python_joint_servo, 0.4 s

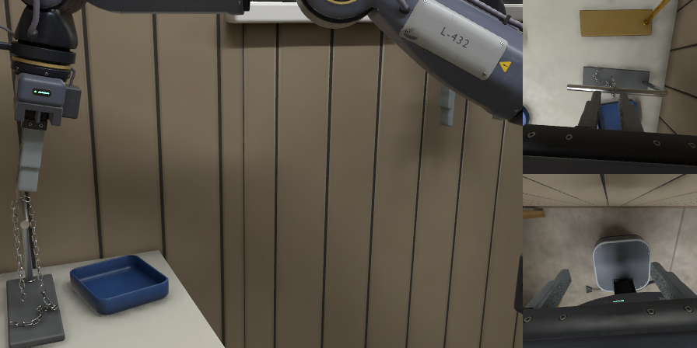R joints -50 36 -5 92 -12 66 51, 370 74 201, 0 0 -100, 0 -100 0, 110. L joints 48 46 -22 28 1 79 25, 385 770 180, 2 21 -98, 100 -10 0, 24. Torso joints 491. Camera -341 848 368, 85 -45 -26, -47 -88 0
right.servo_j([-0.870, 0.634, -0.095, 1.610, -0.205, 1.159, 0.892])
right.gripper.move(0.110)
left.servo_j([0.837, 0.804, -0.378, 0.488, 0.013, 1.380, 0.436])
left.gripper.move(0.024)
torso.move(0.491)

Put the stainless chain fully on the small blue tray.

left.servo_j([0.846, 0.836, -0.374, 0.450, 0.017, 1.386, 0.440])
